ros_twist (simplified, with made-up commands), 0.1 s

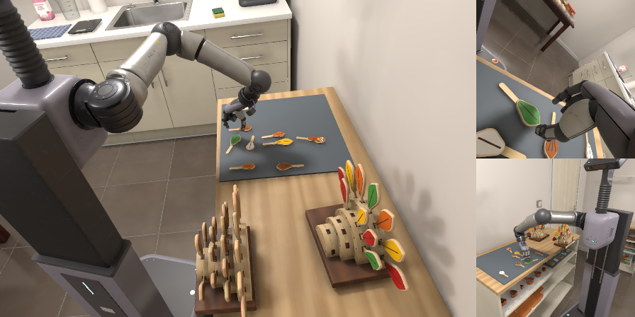R 380 -337 57, 0 0 -100, 13 99 0, 28, tips 13 11 105, 13 67 106, 6 37 62, -9 33 55. Base. Camera -463 -629 712, 70 25 -67, 24 -97 -11

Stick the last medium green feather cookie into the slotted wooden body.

twist: {linear: {x: -0.033, y: -0.003, z: -0.099}, angular: {x: 0.01, y: 0.00, z: -0.09}}
gripper: {position: 0.028}
thumb: {thumb_x: 0.000, thumb_y: 0.000, thumb_z: 0.000}
index: {index_x: 0.000, index_y: 0.000, index_z: 0.000}
middle: {middle_x: 0.000, middle_y: 0.000, middle_z: 0.000}
ring: {ring_x: 0.000, ring_y: 0.000, ring_z: 0.000}
cmd_vel: {linear: {x: 0.000, y: 0.000}, angular: {z: 0.00}}
